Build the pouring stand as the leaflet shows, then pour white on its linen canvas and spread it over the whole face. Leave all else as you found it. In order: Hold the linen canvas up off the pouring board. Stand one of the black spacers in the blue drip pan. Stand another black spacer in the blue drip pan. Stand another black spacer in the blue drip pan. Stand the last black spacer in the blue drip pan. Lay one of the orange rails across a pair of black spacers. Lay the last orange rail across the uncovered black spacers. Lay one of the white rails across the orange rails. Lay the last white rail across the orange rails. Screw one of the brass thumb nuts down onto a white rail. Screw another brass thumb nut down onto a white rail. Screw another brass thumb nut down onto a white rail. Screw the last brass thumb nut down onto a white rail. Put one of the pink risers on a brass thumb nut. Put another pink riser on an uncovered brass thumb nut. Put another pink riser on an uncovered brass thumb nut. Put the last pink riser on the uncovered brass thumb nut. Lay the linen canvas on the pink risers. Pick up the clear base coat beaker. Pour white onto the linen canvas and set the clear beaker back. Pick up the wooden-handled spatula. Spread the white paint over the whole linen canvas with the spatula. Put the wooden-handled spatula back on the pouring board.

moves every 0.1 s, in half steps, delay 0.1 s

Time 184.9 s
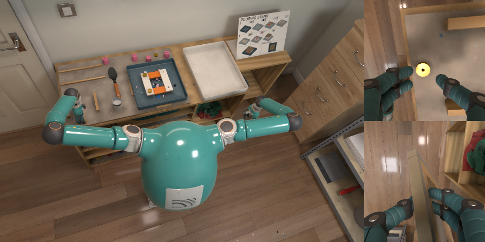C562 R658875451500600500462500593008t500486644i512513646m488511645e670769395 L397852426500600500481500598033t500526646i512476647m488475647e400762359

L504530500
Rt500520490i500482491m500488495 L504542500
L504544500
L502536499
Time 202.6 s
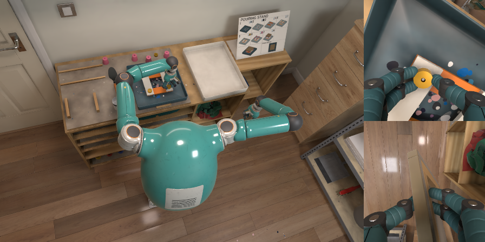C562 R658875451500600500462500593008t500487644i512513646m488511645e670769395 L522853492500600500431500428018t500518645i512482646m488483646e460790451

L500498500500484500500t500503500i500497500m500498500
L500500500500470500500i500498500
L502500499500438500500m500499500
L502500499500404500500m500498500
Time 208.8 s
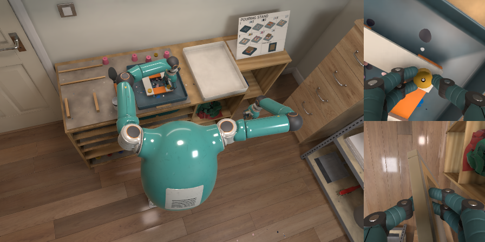C562 R658875451500600500462500593008t500487644i512513646m488511645e670769395 L522853492500600500564500423017t500518645i512483646m488484646e460790451

L498498501500616500500
L498498501500616500500
L498500501500616500500
L498500501499614498500
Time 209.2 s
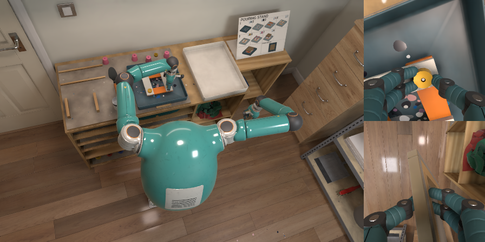C562 R658875451500600500462500593008t500487644i512513646m488511645e670769395 L522853492500600500484500401017t500518645i512483646m488484646e460790451

L498498501499608498500
L500498500498570501500
hold
hold
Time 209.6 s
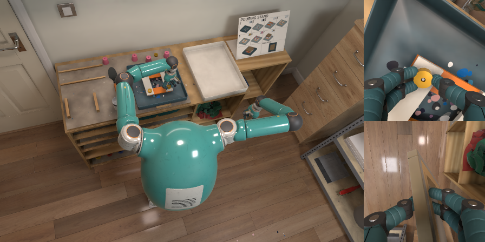C562 R658875452500600500462500593008t500487644i512513646m488511645e670769395 L522853492500600500430500429017t500518645i512483646m488484646e460791451

hold
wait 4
L501496497500498500500t500493497i500506498m500506498
L501496497500496500500t500501500i500501500m500501500
L501496497500494500500t500502500i500499500m500499500
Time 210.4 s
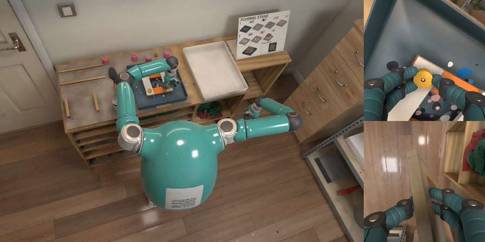C562 R658875452500600500462500593008t500487644i512513646m488511645e670769395 L522853492500600500431500428018t500518645i512482646m488484646e460790451

L499496498500492500500t500502500i500497500m500497500
L499498498500486500500
L500500500500472500500t500501500
L500500500500436500500
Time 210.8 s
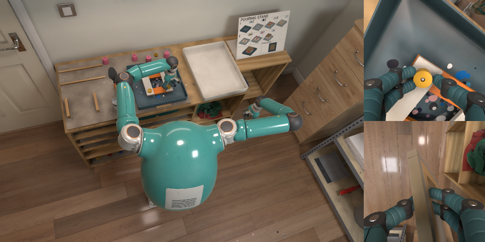C562 R658875451500600500462500593008t500487644i512513646m488511645e670769395 L522852492500600500437500422024t500521645i512480646m488480646e460790451

L502500499501402502500
L502500499501386502500
L502500499500384500500
L500500500500384500500
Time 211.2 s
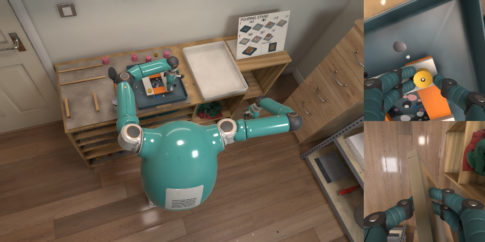C562 R658875451500600500462500593008t500487644i512513646m488511645e670769395 L522852492500600500503500400024t500521645i512479646m488480646e460790451

L501500502500382500500
L503500501501382502500e503494501
L503500501501382502500
L501500502500384500500m500499500
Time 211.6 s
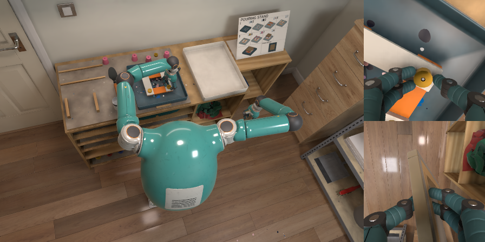C562 R658875451500600500462500593008t500487644i512513646m488511645e670770395 L523852492500600500578500437024t500521645i512479646m488480646e460790451

L501498502502384499500
L498500501500384500500t500501500
L501500502501384502500
L499500503501384502500
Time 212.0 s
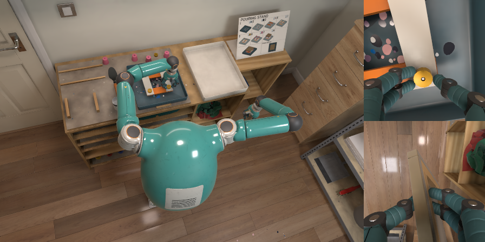C562 R658875451500600500462500593008t500487644i512513646m488511646e670770394 L522852493500600500598500518025t500522645i512479646m488479646e460790451

L499500503500384500500i500499500
L498500501500382500500t500501500
L498500501500382500500m500499500
L498500501501382502500
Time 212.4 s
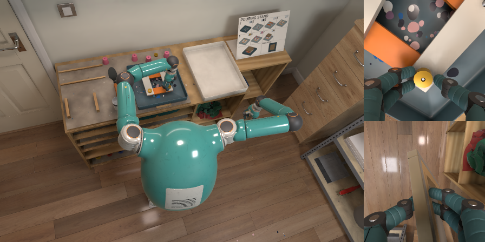C562 R658875451500600500462500593008t500487644i512513646m488511646e670770394 L522852493500600500551500586026t500522645i512479646m488479646e461790451

L498500501501384502500
L497500499501382502500
L497500499500390500500e497492499
L500500500500430500500
